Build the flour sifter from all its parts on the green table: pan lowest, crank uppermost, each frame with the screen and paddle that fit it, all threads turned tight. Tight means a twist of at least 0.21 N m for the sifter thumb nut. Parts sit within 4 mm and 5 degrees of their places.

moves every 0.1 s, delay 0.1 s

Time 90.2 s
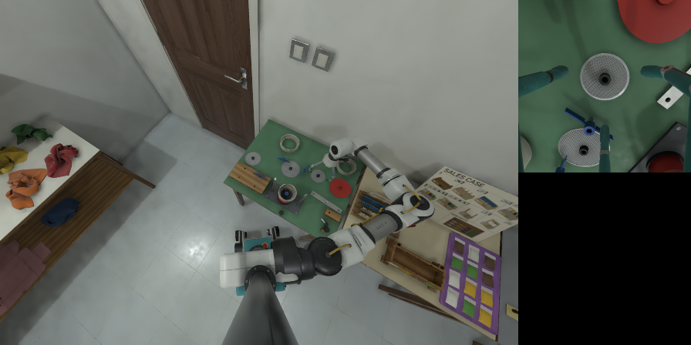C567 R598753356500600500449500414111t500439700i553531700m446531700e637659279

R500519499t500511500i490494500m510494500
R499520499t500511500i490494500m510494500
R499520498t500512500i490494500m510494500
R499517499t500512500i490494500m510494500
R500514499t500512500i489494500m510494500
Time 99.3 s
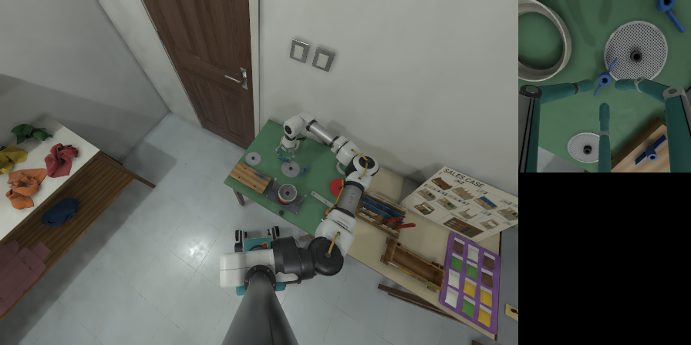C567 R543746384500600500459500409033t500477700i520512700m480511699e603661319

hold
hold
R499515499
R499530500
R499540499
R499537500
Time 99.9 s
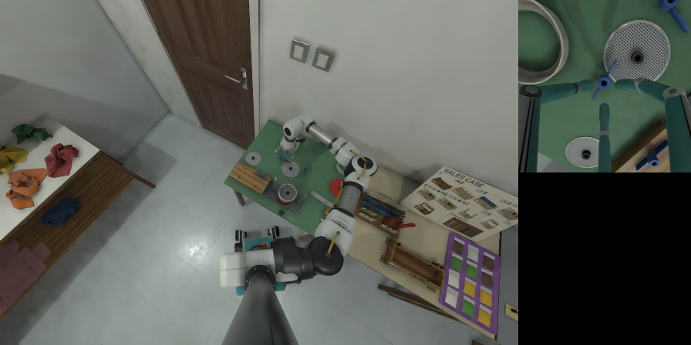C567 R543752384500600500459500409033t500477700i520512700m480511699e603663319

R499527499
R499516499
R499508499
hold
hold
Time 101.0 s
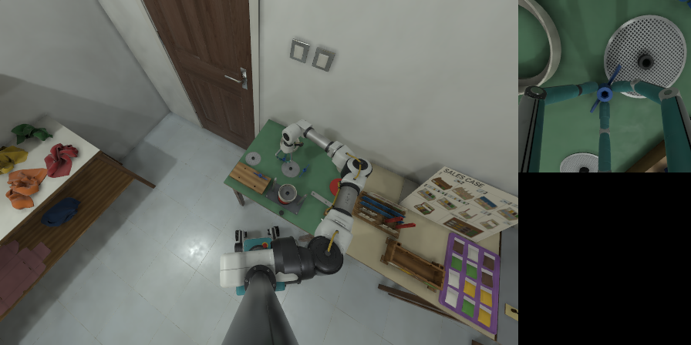C567 R543761384500600500459500409022t500483700i515509700m484509699e602668319

Rt500508497i490494496m509495497
R499496498500499500500t500512496i485491494m513492495
R499481493500496500500t500510496e506489498
R499463485500490500500t500509497i487493495
R499452470500478500500t500508498i488493496m511494496
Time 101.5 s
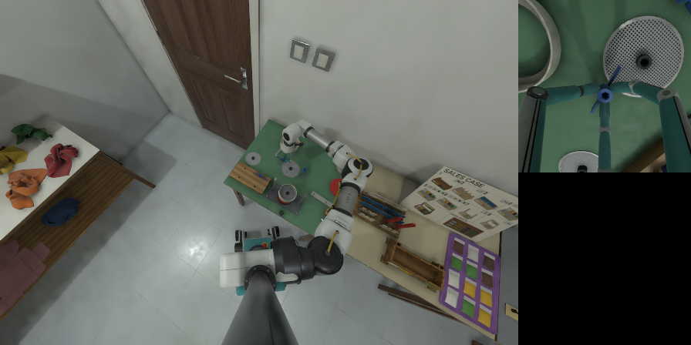C567 R543759382500600500461500408017t500486699i513508699m486508699e602667319

R498450455500465500500
R498456446500456500500
R498462443499452499500t500509497i487493495m512493495
R498467446499451499500
R498471448499450499500
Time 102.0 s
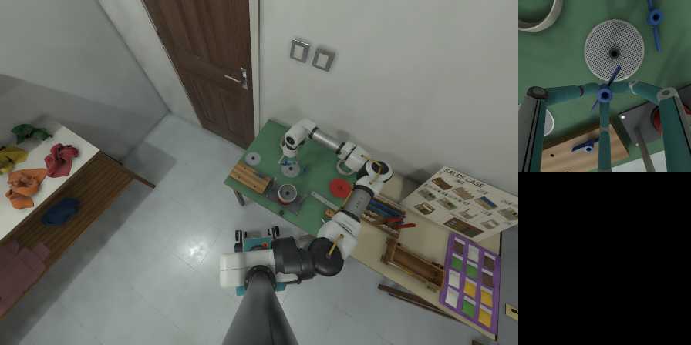C567 R542741365500600501512501401017t500486699i513508699m486508699e612658312

R498473451499450500500
R498474452499450500500e519489481
R498474453499451500500
R498473452499451499500
R498473449499451499500
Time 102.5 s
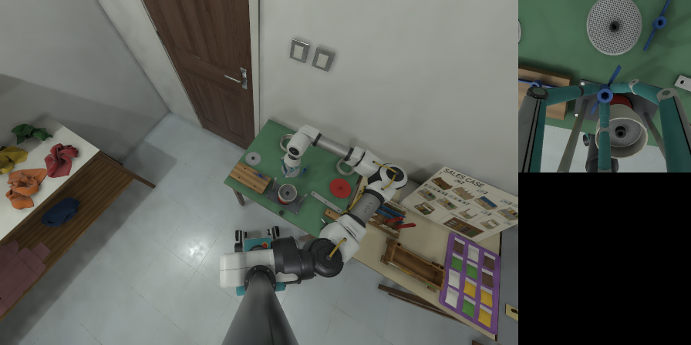C567 R542731346500600501573501431017t500486699i513508699m486508699e620654305

R498472445499450499500
R498476444499450500500
R498484446499453500500
R498500457499465500500e511501486
R499513470499479500500e508502489
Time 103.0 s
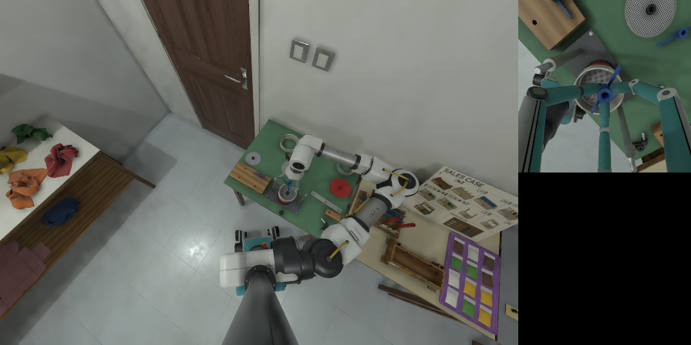C567 R541722325500600501600500493017t500486699i513508699m486508699e625651299

R499518484e505505493
R499514492
R499508496
hold
hold
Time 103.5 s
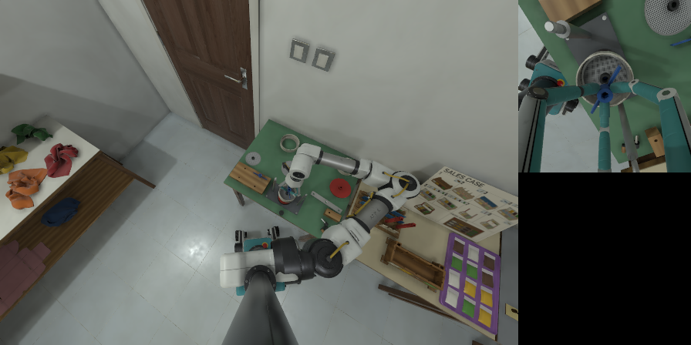C567 R541727319500600500600500506017t500486699i513508699m486508699e627652297

hold
R498508501499500498500
R498516502498501496500
R498524502
R498526500i486493494m513494495
R499523499
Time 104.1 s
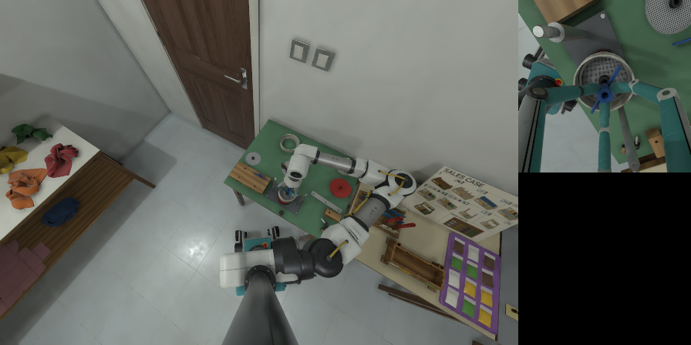C567 R541731319503600498600498505017t500486699i513508699m486508699e625654299

R499518498
R499512499t500510497i485492495m514492495
R499507499i484492494m515492494
R499504499t500511496m516492494
Rt500510496m515492494
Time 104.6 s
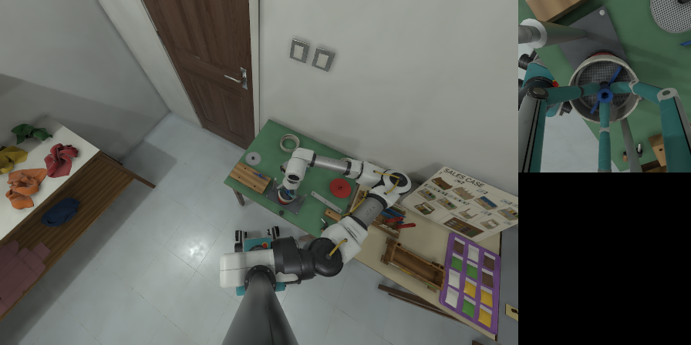C567 R541739319503600498600497505017t500486699i512508699m486508699e624657300

hold
Rt500511497i483490493m517491494
Rt500513496i480489492m520489492
Rt500514495i479488491m521489491
R499499499t500507498i489494496m511494496
Rt500499500i500500501m500500501
R499498499i501501500m499501500
R499498499t500498500i501501500m499501500
R500489500i501501499m499501499
R502472502t500498500i502501500m498501500
R512462510t500495500i505502500m496502500
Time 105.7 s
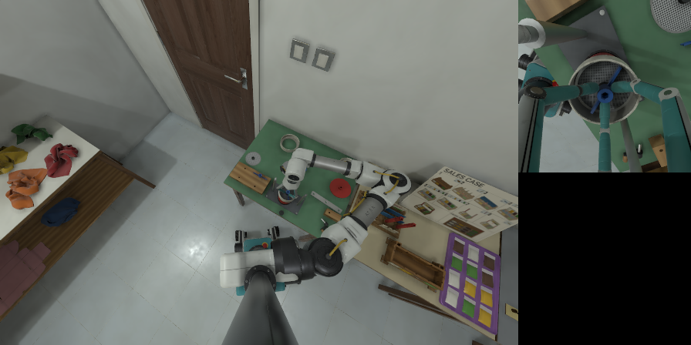C567 R541739319503600498600497505022t500484699i514509699m484510699e624657300

R528462524t500495500
R544475537t500496500e524490467
R554491545501501500500t500498501
R558504547
R559511548501501500500
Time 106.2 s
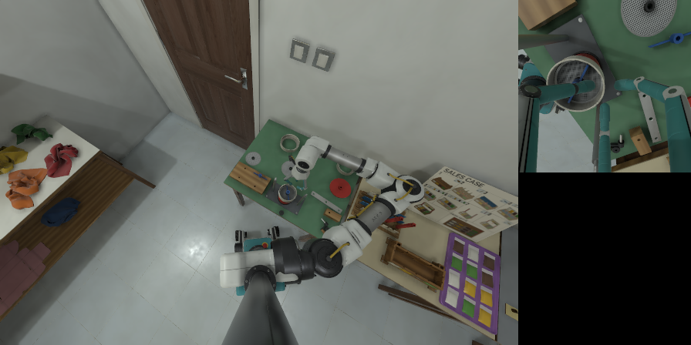C567 R553727330503600498600497504032t500478699i519511699m480512699e630653292

R561514547501501500500
R563515545501501500500
R565516542501502500500
R567516538
R569516534501502500500e507502486
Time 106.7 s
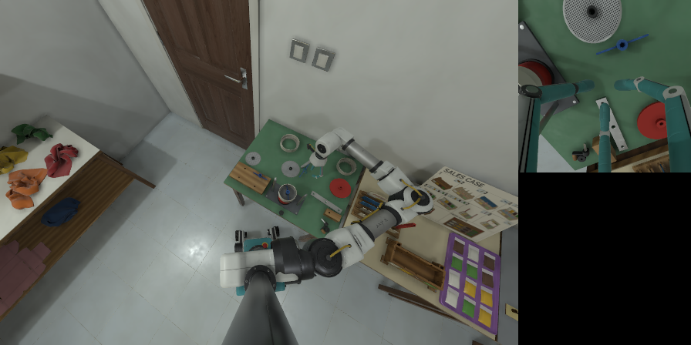C567 R578733349502600498600498503032t500477700i519511699m480512699e635655283

R571515531e505502489
R572515528502501500500e504502491
R573515524502501500500e503502494
R574515521e502504495
R575515519501501500500e500505499
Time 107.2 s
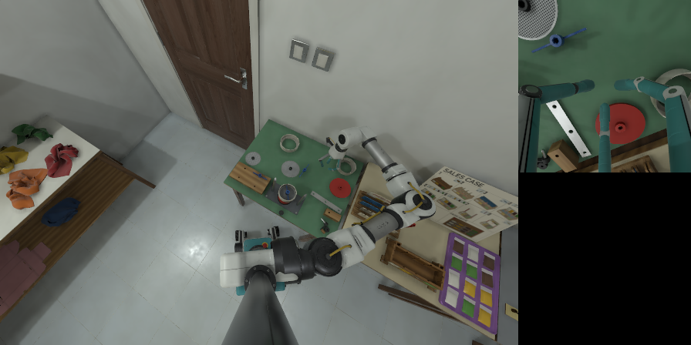C567 R606740362500600499600500501032t500477700i519511699m480512699e637656280

R575514517501501500500
R574515515
R566512513501501499500
R552510509501501499500
R536506506
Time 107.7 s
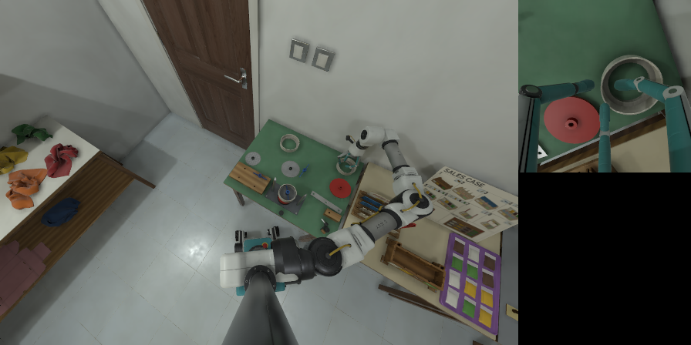C567 R636746369499600499600501499032t500477700i519511699m480512699e635658281

R521503503
R511500502
hold
hold
hold
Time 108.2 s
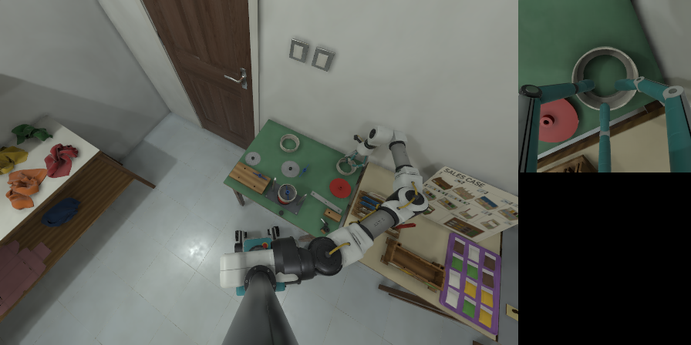C567 R646749371500600500600500499032t500477700i519511699m480512699e634659283

hold
R499499498t500497500i503501500m498501501
R499500498t500492500i508504500m493504501
Rt500487500i512507500m488506500
R499500499t500484500i514508500m486508500
R499500499t500484500i514509500m485508500
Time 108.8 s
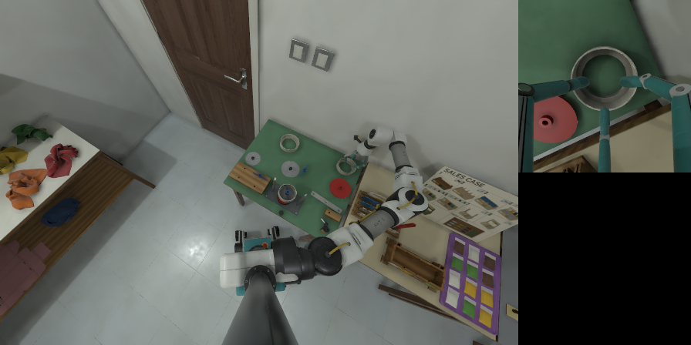C567 R646749371500600500600500499055t500466700i529517700m471517700e634659283

R499500499t500484500i514509500m485509500
R499500498t500484500i515509500m485509500
R499502498t500484500i515508500m485509500
R499513498t500484500i515508500m486508500
R499526498t500487500i512506500m489506500
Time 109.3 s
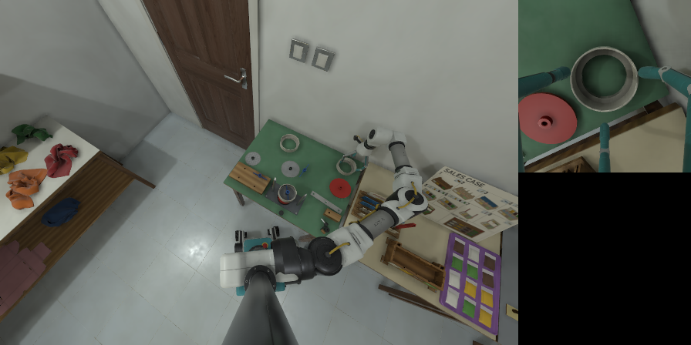C567 R647750371500600500600500499112t500438700i554531700m446531700e634659283

R499533498
R499533499
R499524499
R499516499
hold
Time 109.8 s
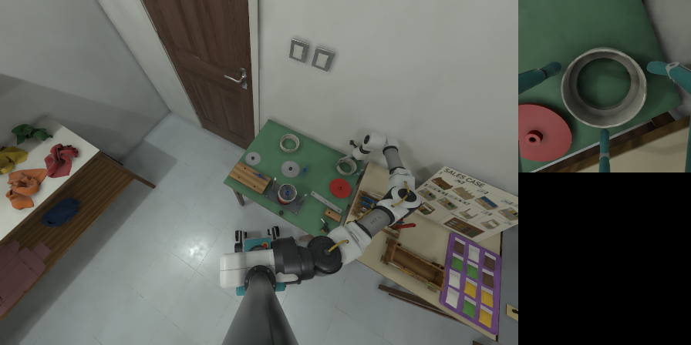C567 R647762371500600500600500499131t500428700i563536700m438536700e633664285

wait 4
Rt500501500i498500500m501500500
Rt500507500i493497500m506497500
Rt500511500i490495500m509495500
Rt500511500i491494500m509495500
Rt500501500i497498500m502499500
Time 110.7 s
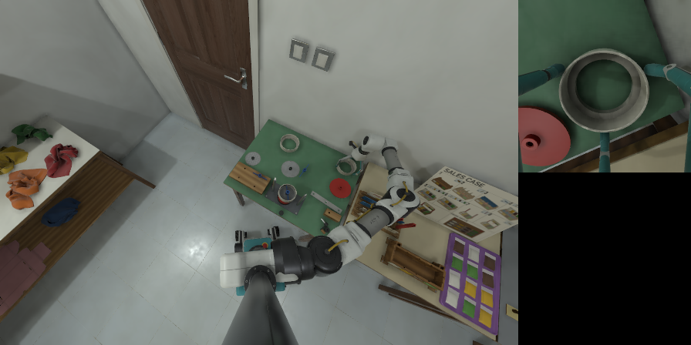C567 R647763371500600500600500499117t500435700i556533700m444533700e632664286

Rt500511500i484491500m515491500
Rt500523499i470482498m529482498
Rt500530497i463478495m537478495
R497496497t500528498
R489483493m537478495
R477468488i463478495
R461456480
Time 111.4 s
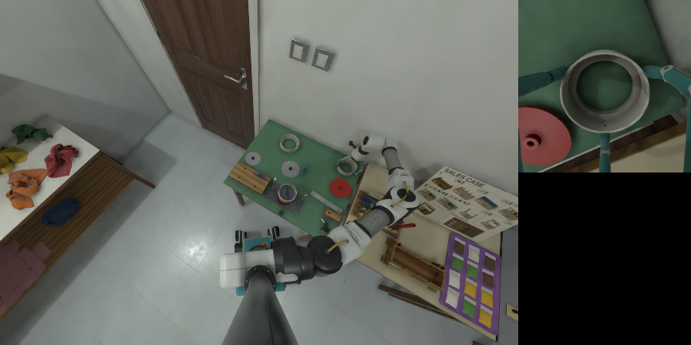C567 R646763371500600500600500499111t500439699i553531700m446532700e633664285

R448452473
R440453469
R436454467
R435455466
R434455466
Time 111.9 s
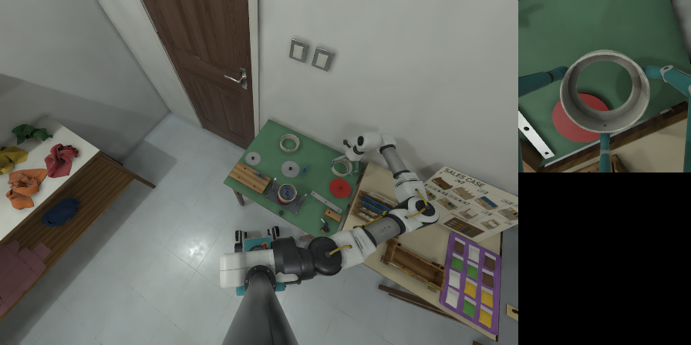C567 R627745362501600501600499499111t500439699i553531700m446532700e639658273

R434456466e504491490
R434456467e502491494
R434456467e501491499
R434456467
R434456466
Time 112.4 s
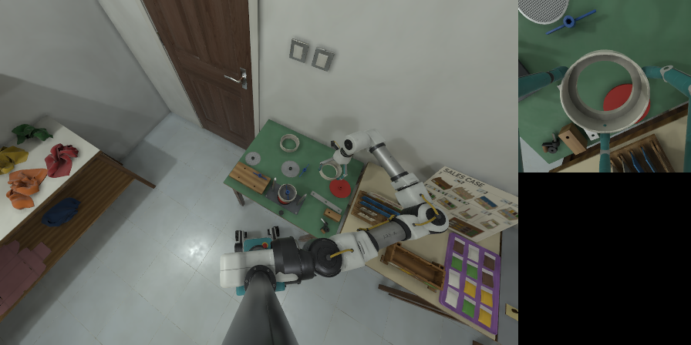C567 R601728349501600501600499499111t500439699i553531700m446532700e640654269

R434456466
R435456466
R434456467
R435457467
R434457467
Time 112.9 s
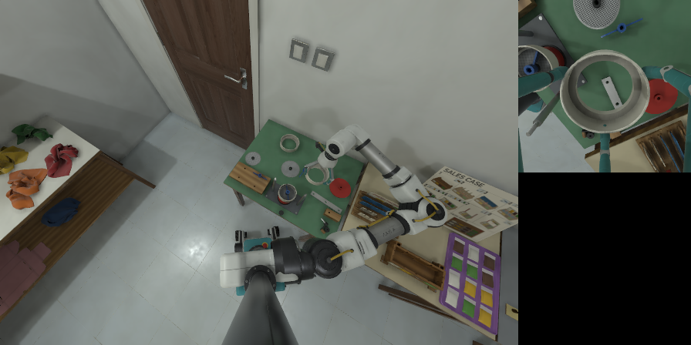C567 R574711336501600501600499499111t500439699i553531700m446532700e638651276

R433460466
R434469466
R442497469e479486534
R453528475i463479495
R471556483
